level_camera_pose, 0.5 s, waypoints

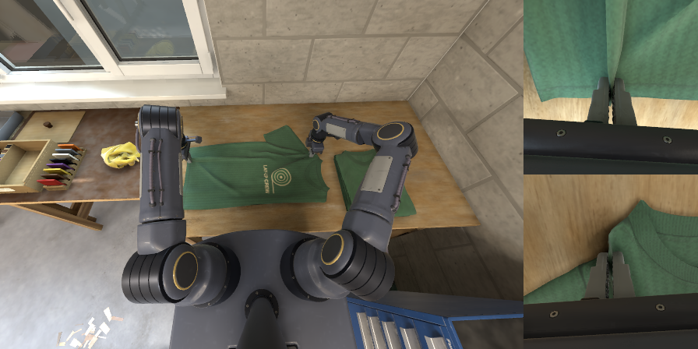R 254 804 564, 0 100 -1, 3 -1 -100, 4. L -363 803 527, 0 100 0, 4 0 -100, 4. Base. Head -2 61. Camera 1583, 0 88 48, 100 0 0
R564701391500600499503499400004 L409701382500600500504500400004 B500500500 E500500

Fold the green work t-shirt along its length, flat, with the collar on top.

R564692387500600495503495400000 L409692377501600496504496400000
